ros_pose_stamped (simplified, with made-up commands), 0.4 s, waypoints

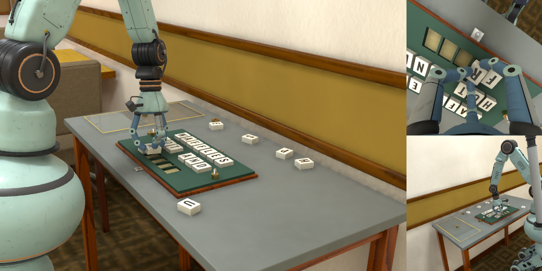R 294 -14 46, -13 -17 -98, 22 96 -19, 26, tips 0 -12 140, 24 5 145, -26 6 145. Base. Camera -435 -941 498, 66 67 -34, 71 -71 0
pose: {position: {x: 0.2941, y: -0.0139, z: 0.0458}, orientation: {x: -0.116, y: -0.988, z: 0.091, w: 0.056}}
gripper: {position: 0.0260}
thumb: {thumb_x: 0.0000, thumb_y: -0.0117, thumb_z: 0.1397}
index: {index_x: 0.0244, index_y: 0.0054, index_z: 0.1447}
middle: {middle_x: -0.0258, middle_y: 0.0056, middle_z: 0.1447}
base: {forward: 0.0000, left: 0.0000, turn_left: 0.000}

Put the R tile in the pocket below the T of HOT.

pose: {position: {x: 0.2941, y: -0.0150, z: 0.0427}, orientation: {x: -0.117, y: -0.987, z: 0.102, w: 0.050}}
gripper: {position: 0.0112}
thumb: {thumb_x: 0.0000, thumb_y: 0.0032, thumb_z: 0.1298}
index: {index_x: -0.0146, index_y: -0.0077, index_z: 0.1177}
middle: {middle_x: 0.0152, middle_y: -0.0064, middle_z: 0.1177}
base: {forward: 0.0000, left: 0.0001, turn_left: 0.000}
